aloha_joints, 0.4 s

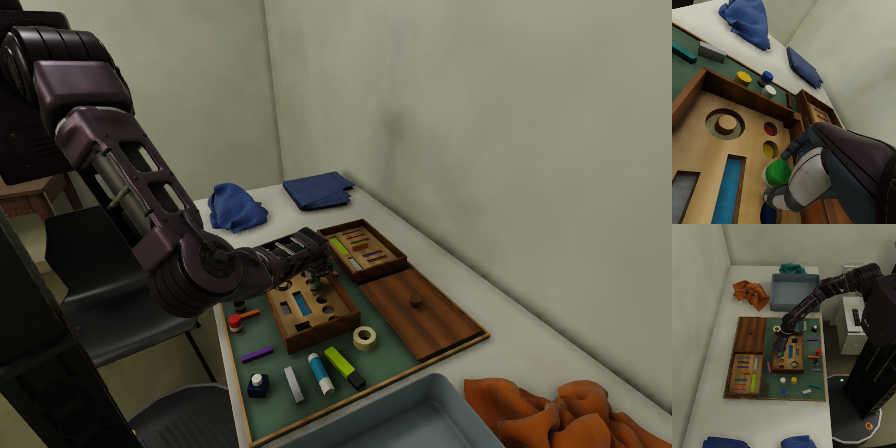R joints -4 45 -21 91 60 -38 -31, 389 -259 43, 0 0 -100, 81 59 0, 25, tips 12 14 104, 12 65 105, 5 37 57, -8 34 50, -18 34 46. Torso joints 818. Base. Camera -45 -729 573, 64 59 -49, 66 -75 -3
[-0.074, 0.789, -0.370, 1.590, 1.054, -0.661, -0.540, 0.31, 0.012, 0.014, 0.104, 0.012, 0.065, 0.105, 0.005, 0.037, 0.057, -0.008, 0.034, 0.050, -0.018, 0.034, 0.046, 0.818, 0.000, 0.000, 0.000]

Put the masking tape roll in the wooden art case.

[-0.110, 0.852, -0.322, 1.704, 1.037, -0.707, -0.447, 0.56, 0.013, 0.000, 0.104, 0.012, 0.079, 0.105, 0.005, 0.037, 0.062, -0.008, 0.035, 0.053, -0.018, 0.034, 0.049, 0.818, 0.000, 0.000, 0.000]
